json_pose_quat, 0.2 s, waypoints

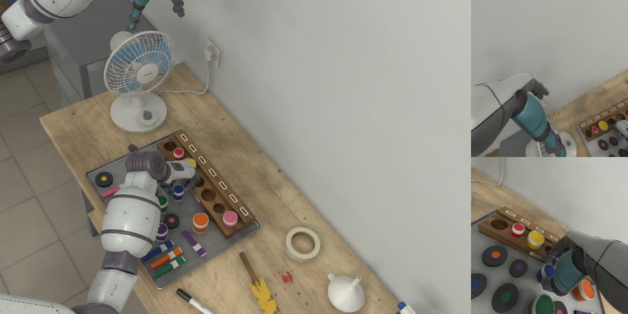R 768 -112 63, 0 0 -100, 99 -12 0, 30, tips 22 33 153, 33 83 154, 9 82 155. L 817 92 580, 0 0 -100, -100 0 0, 119, tips 21 14 152, 30 -130 154, 6 -130 154. Base. Camera 283 -814 1371, 44 43 -79, 79 -60 12
{"right": {"position": [0.768, -0.112, 0.063], "rotation": [0.000, 0.747, 0.665, -0.002], "gripper": 0.030, "thumb": [0.022, 0.033, 0.153], "index": [0.033, 0.083, 0.154], "middle": [0.009, 0.082, 0.155]}, "left": {"position": [0.817, 0.092, 0.580], "rotation": [0.003, 0.707, -0.708, -0.001], "gripper": 0.119, "thumb": [0.021, 0.014, 0.152], "index": [0.030, -0.130, 0.154], "middle": [0.006, -0.130, 0.154]}, "base": [0.000, 0.000, 0.000]}

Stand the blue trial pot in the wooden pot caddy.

{"right": {"position": [0.774, -0.121, 0.086], "rotation": [-0.001, 0.745, 0.667, -0.003], "gripper": 0.015, "thumb": [0.022, 0.041, 0.151], "index": [0.033, 0.078, 0.153], "middle": [0.009, 0.076, 0.153]}, "left": {"position": [0.817, 0.092, 0.581]}}
